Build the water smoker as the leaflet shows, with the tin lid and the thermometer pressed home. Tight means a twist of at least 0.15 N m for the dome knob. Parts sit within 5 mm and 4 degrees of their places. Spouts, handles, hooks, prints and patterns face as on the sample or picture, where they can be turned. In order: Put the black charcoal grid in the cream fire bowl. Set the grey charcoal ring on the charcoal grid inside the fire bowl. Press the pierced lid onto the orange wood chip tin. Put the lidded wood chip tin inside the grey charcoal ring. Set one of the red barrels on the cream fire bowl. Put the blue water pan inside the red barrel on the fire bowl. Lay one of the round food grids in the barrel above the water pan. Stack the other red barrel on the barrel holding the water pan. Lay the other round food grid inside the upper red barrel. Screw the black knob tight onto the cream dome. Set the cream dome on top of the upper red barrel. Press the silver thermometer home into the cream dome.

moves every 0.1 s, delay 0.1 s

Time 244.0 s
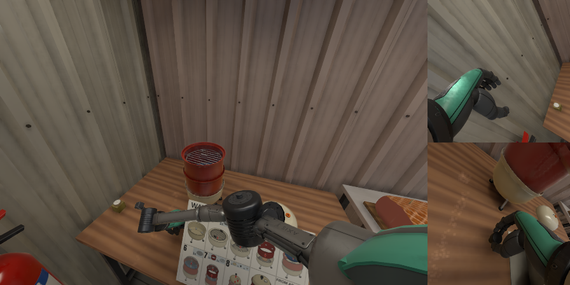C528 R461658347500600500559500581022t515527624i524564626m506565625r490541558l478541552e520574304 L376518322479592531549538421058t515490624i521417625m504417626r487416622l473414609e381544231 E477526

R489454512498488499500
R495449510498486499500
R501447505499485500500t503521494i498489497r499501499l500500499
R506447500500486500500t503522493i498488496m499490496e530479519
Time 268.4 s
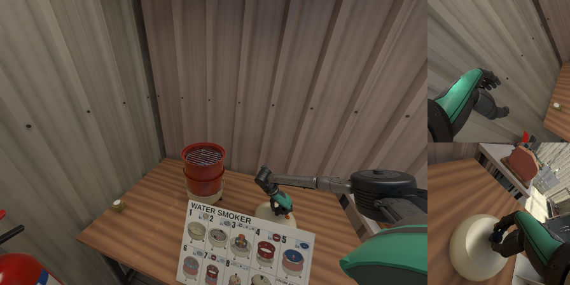C528 R581648362500600500596500472023t514528624i525566626m506566625r491540559l479541553e594557305 L376518322478592531549538422058t515490624i521417625m504417626r487416622l473414609e381545231 E477526

R500499500499547500500l500501498
R500500500500545500500t502507498i499494498m500498499
R500500500500537500500t500503500i500498500m500499500l500500501
R500499500499525500500t499500500i500501500m500501500r500500501
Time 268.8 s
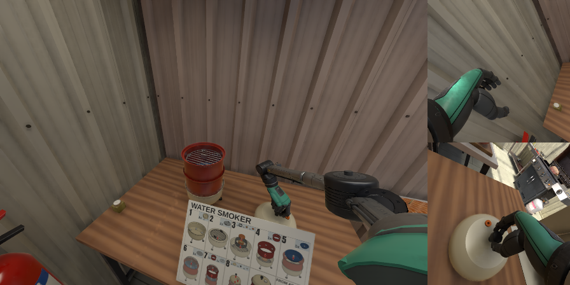C528 R581648362500600499557499418024t515527624i524566626m506566625r491541557l478542551e583563310 L376518322478592531549538422058t515490624i521417625m504417626r487416622l473414609e381545231 E477526

R500500500500506500500t500499500i500501500
R500500500500487500500t500499500i500502500m500502500
R501500500501470500500t500498500i500502500m500503500
R501499500501459500500t500494500i499507500m500506500r500500501l500499501
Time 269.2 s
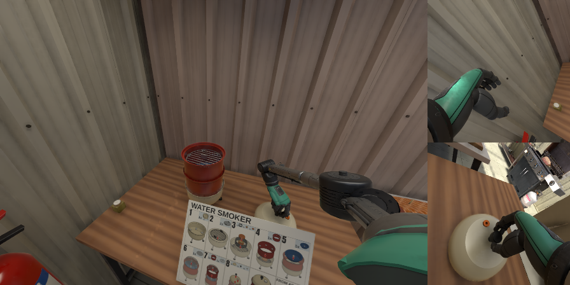C528 R581648362500600499557499418027t515526625i525569626m506568625r491541558l478541553e580564311 L376518322479592531549538421058t515490624i521417625m504417626r487416622l473414609e381545231 E477526

R501499500501454500500t500493500i499508499m500507500r500499504
R500500499501453500500i499505499m500504500l501498503e526484490
R500500499501453500500r500499503l501498503
R500500499500453500500i500499500r500500502l501498503
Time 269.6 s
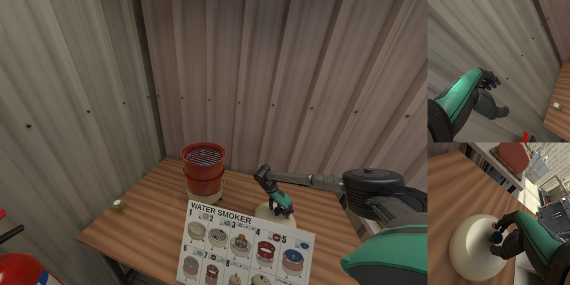C528 R581648362500600499598499482041t514519625i524575625m506575625r491540562l479539555e594556305 L376518322479592531549538421058t515490624i521417625m504417626r487416622l473414609e381544231 E477526

R500499500500453500500r500500502l500500502
R501500500501454500500r499500502l500500502
R501500499501454500500r499500502
R500500499501453501500l500500502
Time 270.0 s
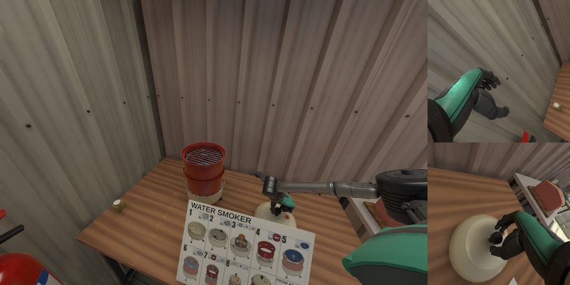C528 R581648362501600499591500542041t514519625i524575625m506575625r490540564l479539558e602553299 L376518322479592532549538421058t515490624i521417625m504417626r487416622l473414609e381544231 E477526

R500500500501453501500r500500502
R501499500500454500500t501503500i500497500m500497500
R501499500500454500500t501507499r500501500
R501500501501455501500t500502500i500498500m500498500r500501500
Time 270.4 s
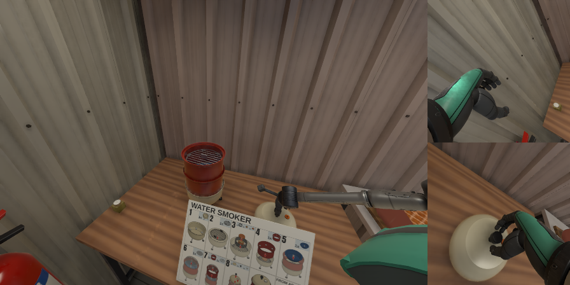C528 R581648361501600498533501594036t515521625i524572625m506573625r490540566l478539559e613546287 L376518322479592532549538421058t515490624i521417625m504417626r487416622l473414609e381544231 E477526

R501500501501463501500
R502499501501474501500
R501499502500486501500
hold
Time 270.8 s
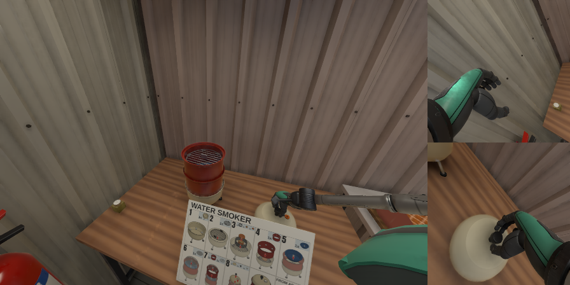C528 R581648361501600499494501600035t515522625i524572625m506572625r490541566l478539559e616544283 L376518322479592532549538421058t515490624i521417625m504417626r487416622l473414609e381544231 E477526

R500499501
hold
R500500500500502500500t500503500i500497500m500498500
R500500499500508500500t500506500i500495500m500495500
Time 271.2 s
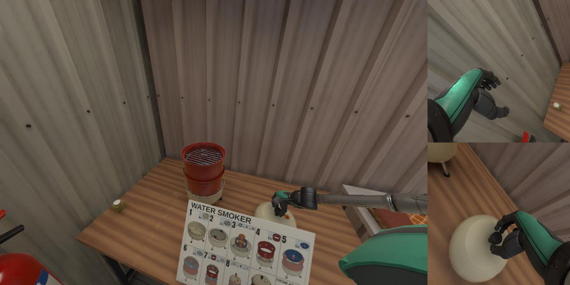C528 R581648361501600499492501600035t515522625i524572625m506572625r490541566l478539559e616544283 L376518322479592532549538421058t515490624i521417625m504417626r487416622l473414609e381544231 E477526

R499500499500516500500i500495500
R499500499500529500500t500505500i500495500m500495500
R499500500500541500500t501504499i500499500m501500500
R499500500500547500500t502514496i499494498m500496498r500500498l500501498
